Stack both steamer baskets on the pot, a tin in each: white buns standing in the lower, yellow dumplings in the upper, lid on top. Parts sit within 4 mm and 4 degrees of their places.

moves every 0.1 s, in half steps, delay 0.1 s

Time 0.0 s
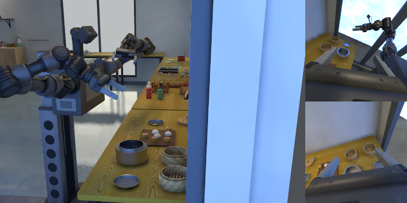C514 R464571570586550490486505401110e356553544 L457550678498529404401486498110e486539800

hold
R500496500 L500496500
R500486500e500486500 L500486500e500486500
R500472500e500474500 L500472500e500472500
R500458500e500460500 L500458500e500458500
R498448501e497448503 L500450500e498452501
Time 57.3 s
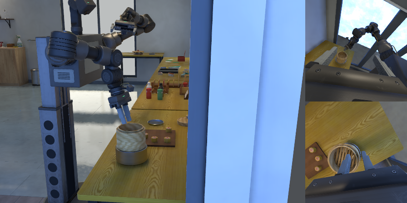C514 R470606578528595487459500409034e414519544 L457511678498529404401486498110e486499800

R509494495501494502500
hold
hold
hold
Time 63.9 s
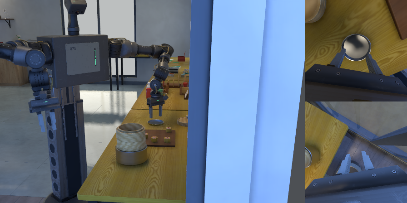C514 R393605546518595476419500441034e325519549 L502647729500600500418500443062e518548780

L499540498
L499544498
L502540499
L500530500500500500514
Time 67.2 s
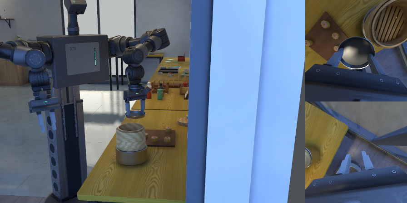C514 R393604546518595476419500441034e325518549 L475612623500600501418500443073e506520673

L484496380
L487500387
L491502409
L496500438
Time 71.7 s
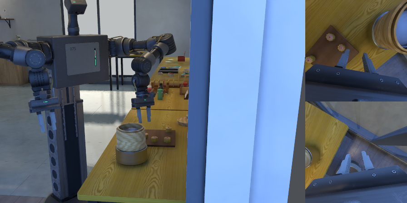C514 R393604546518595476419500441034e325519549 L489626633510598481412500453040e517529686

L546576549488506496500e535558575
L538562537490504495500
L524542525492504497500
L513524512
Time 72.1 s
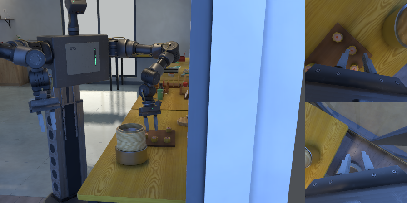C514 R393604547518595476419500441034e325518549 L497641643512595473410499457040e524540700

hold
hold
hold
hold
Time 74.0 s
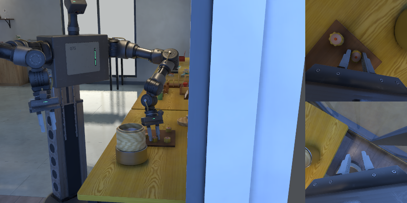C514 R393604546518595476419500441034e325518549 L500653642514595472410500457032e523550701

L500500500
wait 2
L500480500
L500458500
L496426495497504499500
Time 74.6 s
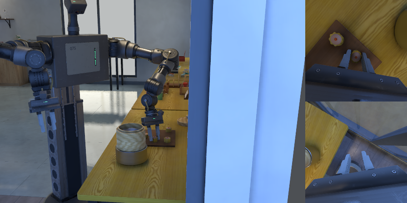C514 R393605546518595476419500441034e325518549 L500652642513595472410500457032e523550701

L491406488499508498500e507428495
L484392476500516500500e499412485
L478390464500522500500
L471396453500530500500
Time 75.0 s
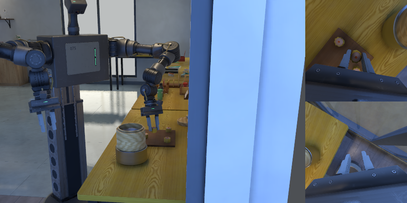C514 R393604547518595476419500441034e325518549 L499636640512595471408500462032e524537700

L467404446502536499500
L463422441502540499500
L462440440500540500500
L461458438500540500500
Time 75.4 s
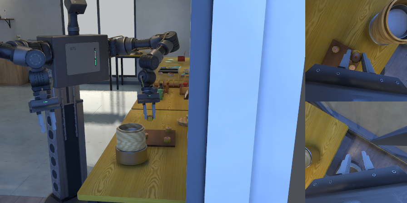C514 R393604546518595476419500441034e325518549 L493617630506595469401501483032e521524695

L461470436500540500500
L461480436500542500500
L461486438500542500500e470488454
L461490438500542500500
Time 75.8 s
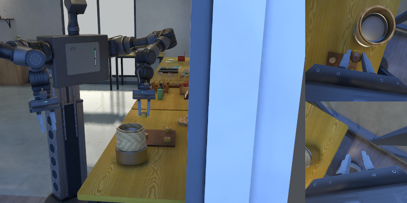C514 R393605546518595476419500441034e325518549 L486611618498595469401501510032e517520687

L461492438500540500500
L463496441498540501500
L467500446498536501500
L474502459500528500500
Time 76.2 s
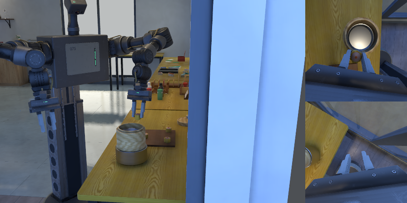C514 R393605546518595476419500441034e325518549 L478609606489595471407501537032e510519678

L480500471500520500500
L491500486
L496500495
hold
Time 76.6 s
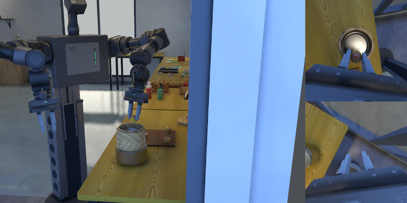C514 R393605546518595476419500441034e325518549 L474610600485595473414501550032e506520672

hold
hold
hold
L503500501
hold
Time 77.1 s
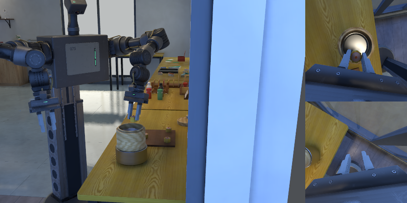C514 R393605546518595476419500441034e325518549 L474610599485595473414501550032e506520672

hold
hold
L500510500500502500500
L500522500502502499500
L500536500
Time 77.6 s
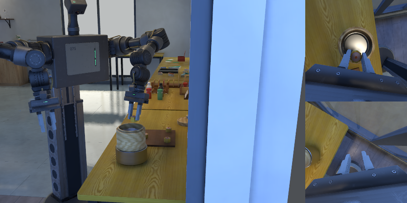C514 R393605546518595476419500441034e325518549 L475610600485595473414501550032e506520672

L500544500
L500546500
L500544500
L498536501
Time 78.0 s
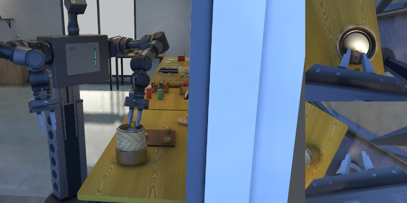C514 R393605546518595476419500441034e325518549 L475618599485595474414501551032e505525671

L498526501
L500512500
L500504500500500500505
hold
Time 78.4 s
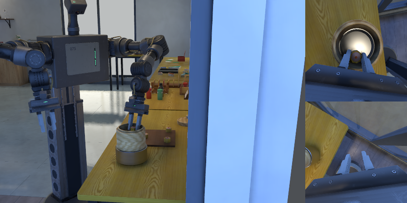C514 R393605546518595476419500441034e325518549 L475623599485595474414501551032e505529670

hold
hold
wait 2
L500480500
L501456504500498500500
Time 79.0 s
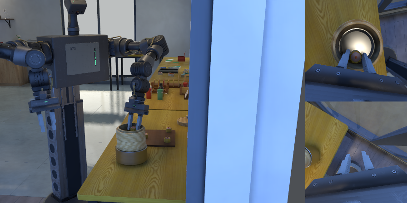C514 R393605546518595476419500441034e325518549 L474624599485595474414500551037e505529670

L505434518500490500500
L507432536502478499500
L511452551502466499500e526458539
L513482563504460499503
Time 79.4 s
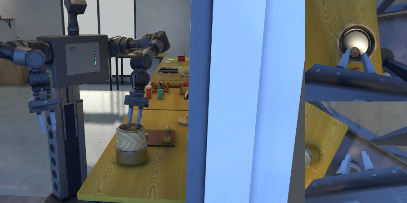C514 R393605546518595476419500441034e325518549 L475613602487595473411501545037e507522673

L515510567504458500500
L513524568504458500500
L513532568504456500500
L511538569504458500500
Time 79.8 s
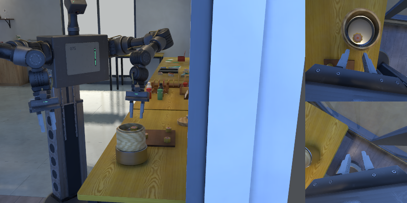C514 R393605546518595476419500441034e325518549 L478613615495596472402500520040e512521680

L514542570506456500500
L514544570506458500500
L514546570504456500500
L512548570504456500500
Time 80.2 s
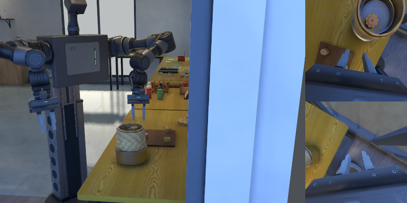C514 R393604546518595476419500441034e325518549 L480620628502597475400500491040e516525685

L511548569504458500500e513530517
Re500502500 L511548569504458500500e510528515
L512550570503456503500e513532517
L512552570503456503500
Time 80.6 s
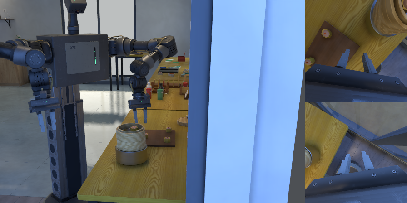C514 R393604546518595476419500441034e326518549 L482629641508597479407500463040e518531688

L510546567503458503500
L509546563505462502500
L508538550503470501500
L506526534502480499500
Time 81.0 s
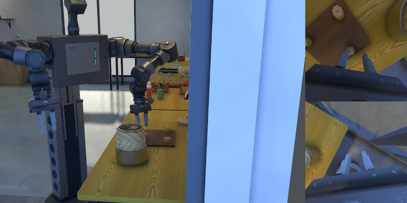C514 R393604546518595476419500441034e325519549 L484639654511598484421499439040e521539692

L503514518500488500500
hold
hold
L498500501
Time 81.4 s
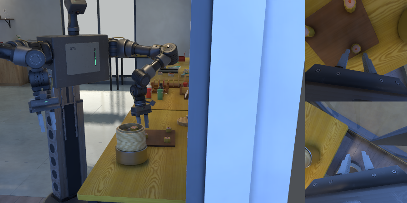C514 R393605546518595476419500441034e325519549 L485642658513598485427499431040e521542694

hold
L500512500502502499500
L503532497
L507548495502502499497
L509550495500500500496
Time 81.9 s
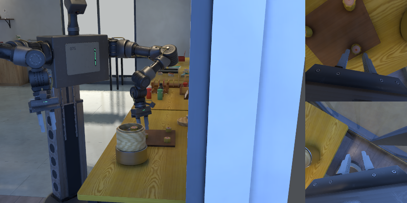C514 R393605546518595476419500441034e325519549 L485646658513598486427500432040e521544694

L507538495
L503520497
L499504498500500500497
hold
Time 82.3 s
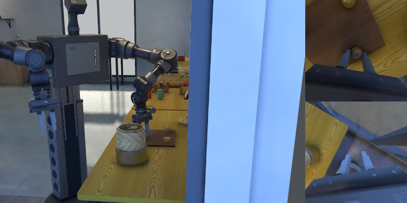C514 R393604546518595476419500441034e325519549 L486652657513598486427500432033e521550694

hold
L500500500
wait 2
L499492503500500500507
L499484503
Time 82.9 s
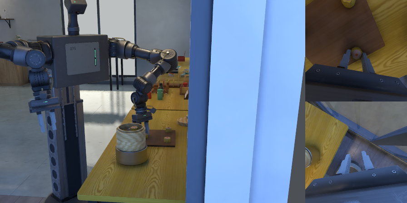C514 R393605546518595476419500441034e325519549 L486652657513598487427500432033e521550694

L499484503498500501500
hold
hold
hold
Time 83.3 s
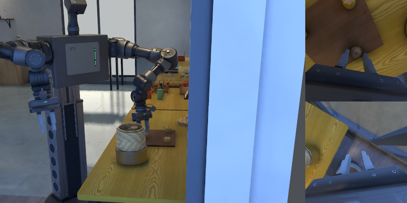C514 R393605546518595476419500441034e325519549 L486650658513598486427500432040e521548695

hold
hold
L500500500
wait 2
L501504497
L501510497501498497497
L501512497
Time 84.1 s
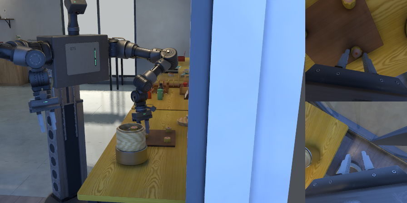C514 R393605546518595476419500441034e325519549 L486650657513598486427500432040e521549695

L502510499
L502506499500500500497
hold
L500500500500500500497
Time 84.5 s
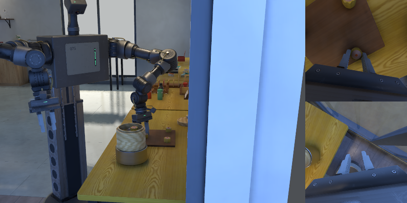C514 R393605546518595476419500441034e325519549 L486652657514598487427501431034e520550694

hold
hold
hold
hold
L500480500
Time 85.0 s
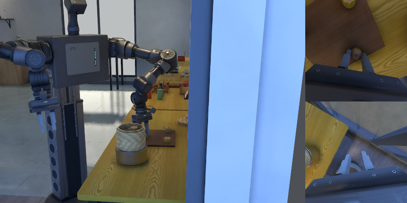C514 R393605546518595476419500441034e325519549 L486652657514598487427501431031e520550694

L500458500e502460493
L497426493
L492408484500498500500
L487394466500496500500
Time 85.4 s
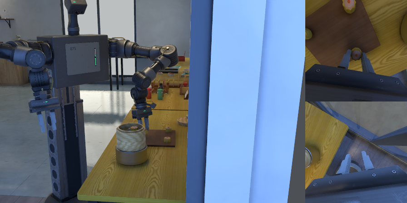C514 R393605546518595476419500441034e325519549 L486643656514598486428500431031e521544693

L483394455500494500500
L478398442500492500500e468412456
L474408433500490500500e460418451
L471422417500488500500e450432442
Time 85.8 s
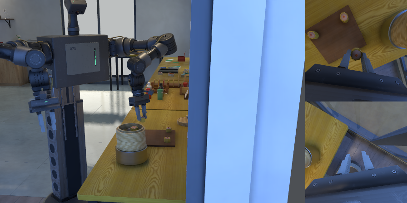C514 R393605546518595476419500441034e325519549 L483623647514598487431500428031e517527687

L466434406500486500500e444448436
L463452398500486500500e438466432
L461466393500486500500
L458478390500486500500
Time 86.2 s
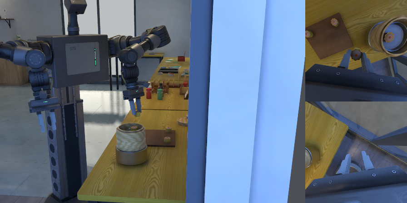C514 R393605546518595476419500441034e325519549 L476612629516598488437500422031e507516675

L458484390500484500500e414482426
L461492393500484500500e409484430
L466496399498486501500
L473500423498490501500
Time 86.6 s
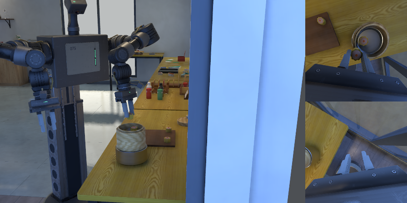C514 R393605546518595476419500441034e325518549 L469609608516598491446501416031e491514661

L481502445498494501500
L492502473
hold
hold
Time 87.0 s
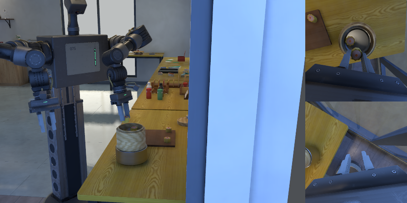C514 R393605546518595476419500441034e325519549 L466609599516598491449500414031e481516654

hold
L500500500
L499506498500498500500
L499516498
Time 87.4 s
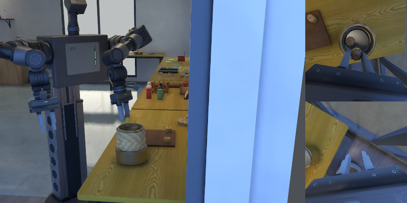C514 R393605546518595476419500441034e325519549 L466609599516598490449500414031e482516654

L500528500501498497500
L500538500
L500544500
L502546499
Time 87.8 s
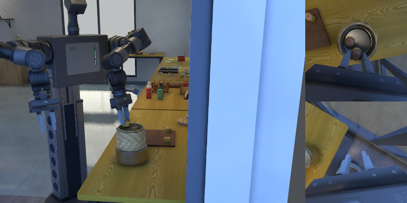C514 R393605546518595476419500441034e325519549 L465615598517598491450501414031e480519652

L502540499
L500532500
L500518500
hold
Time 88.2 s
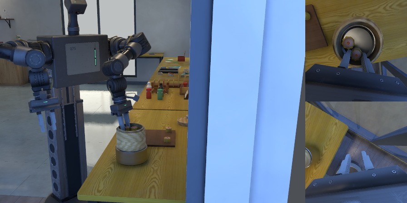C514 R393605546518595476419500441034e325519549 L466622598518598491450501413031e480525651

L500502500500500500505
hold
hold
hold
